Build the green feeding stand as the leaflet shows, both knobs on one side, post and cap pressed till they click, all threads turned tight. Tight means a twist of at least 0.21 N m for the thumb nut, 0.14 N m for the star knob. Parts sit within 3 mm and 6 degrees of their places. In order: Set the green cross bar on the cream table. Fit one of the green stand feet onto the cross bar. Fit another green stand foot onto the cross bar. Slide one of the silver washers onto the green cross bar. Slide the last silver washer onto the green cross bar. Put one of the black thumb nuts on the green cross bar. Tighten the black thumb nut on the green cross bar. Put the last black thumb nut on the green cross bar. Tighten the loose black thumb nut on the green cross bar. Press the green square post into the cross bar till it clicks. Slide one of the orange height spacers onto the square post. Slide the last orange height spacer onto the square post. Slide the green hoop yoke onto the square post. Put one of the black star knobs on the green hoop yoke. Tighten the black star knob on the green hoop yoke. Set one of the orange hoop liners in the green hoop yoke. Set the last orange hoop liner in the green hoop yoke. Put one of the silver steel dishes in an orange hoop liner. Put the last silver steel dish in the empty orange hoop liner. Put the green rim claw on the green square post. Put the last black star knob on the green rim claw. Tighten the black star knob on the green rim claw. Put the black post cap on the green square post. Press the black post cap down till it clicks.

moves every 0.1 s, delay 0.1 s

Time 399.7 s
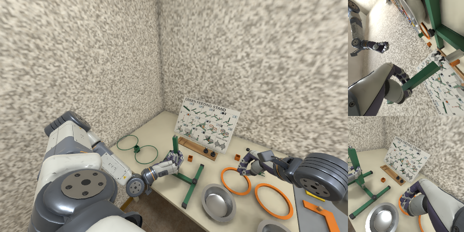C533 R560604314467594507522500598000t516541623i524550625m506549624r490541561l479540555e619575219 L498620345539491592408508539015t515469624i524440625m506439625r490457556l478458551e402566331 E542534

L501510496509509506500
L500507499506507504500
L499504499503504502500
hold
hold
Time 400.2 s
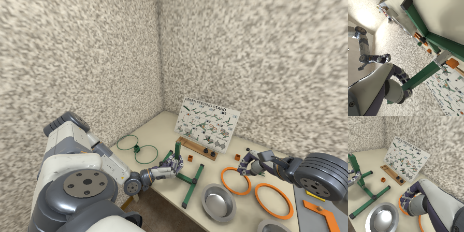C533 R560604314467594507522500598000t516541623i524550625m506549624r490541561l479540555e619574219 L499623344549485586413497549015t515469624i524440625m506439625r490457556l478458551e402566331 E542534

L501499500500500500500
hold
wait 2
L500503500499500498500
L500506500498500496500
L500508500
